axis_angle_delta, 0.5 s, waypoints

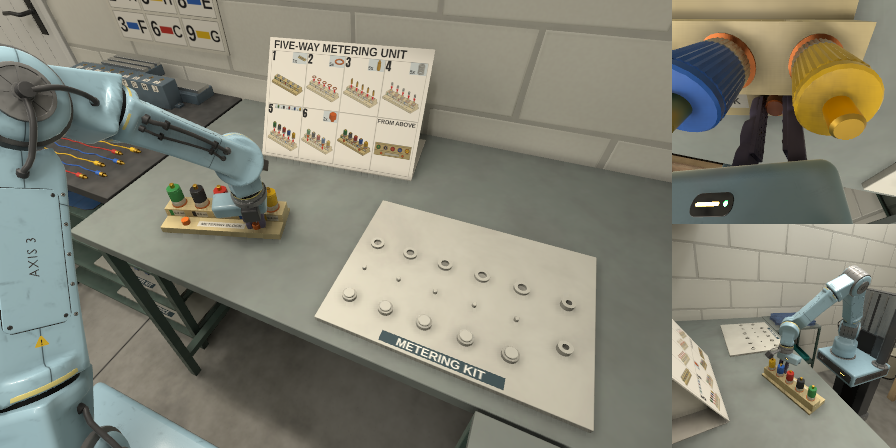R 570 112 32, 16 8 -98, 49 -87 1, 16. Base. Camera 118 -313 599, 63 33 -70, 42 -91 -5

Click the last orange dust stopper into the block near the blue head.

position: 0.0 0.0 0.2; rotation: -0.35 0.93 -0.10 0.3; gripper: 7.2
base: 0.0 0.0 0.0
